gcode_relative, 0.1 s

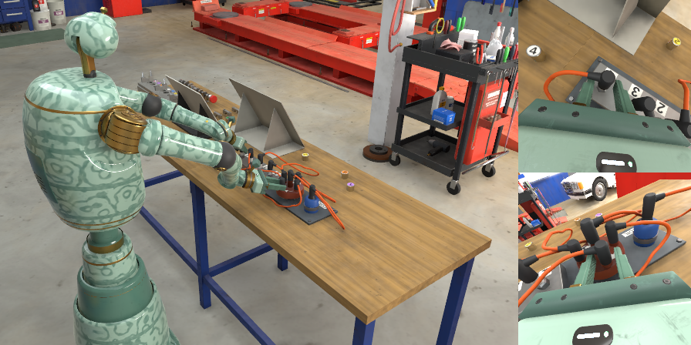R 640 -193 73, 88 -37 -30, -39 -92 -1, 34. L 677 134 83, 66 28 -69, 38 -92 -1, 34. Base. Camera -399 -1480 1038, 51 71 -48, 81 -59 0

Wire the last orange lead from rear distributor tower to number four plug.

T1 G91 G1 X-1.5 Y0.7 Z0.4 A0.0 B0.0 C0.0 S36.2
T2 G91 G1 X-0.9 Y-0.5 Z0.9 A0.0 B0.0 C0.0 S39.2
